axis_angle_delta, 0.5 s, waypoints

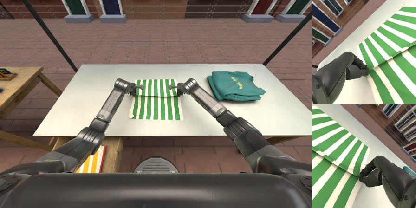R 589 -172 844, 2 0 -100, 100 -1 2, 0, tips 15 36 125, 20 51 126, 5 51 126, -12 47 122, -28 49 109. L 590 167 844, 2 0 -100, -100 2 -2, 0, tips 15 -42 126, 22 -53 127, 2 -49 126, -13 -47 122, -27 -49 110. Base. Head 0 54. Camera 68 0 1445, 58 0 -81, 0 -100 0

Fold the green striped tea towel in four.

right position: 0.0 0.0 2.7; rotation: -0.18 -0.98 0.01 1.3; thumb: 0.4 3.4 -1.7; index: -0.1 -2.1 -1.0; middle: 0.0 -1.0 -0.5; ring: 0.0 0.0 0.0; little: 0.0 0.0 0.0
left position: 0.0 0.0 2.8; rotation: 0.03 -1.00 0.00 1.6; thumb: 0.4 -3.7 -1.8; index: -0.4 2.2 -0.9; middle: 0.3 1.0 -0.6; ring: 0.0 0.0 0.0; little: 0.0 0.0 0.0
head: -0.1 0.0
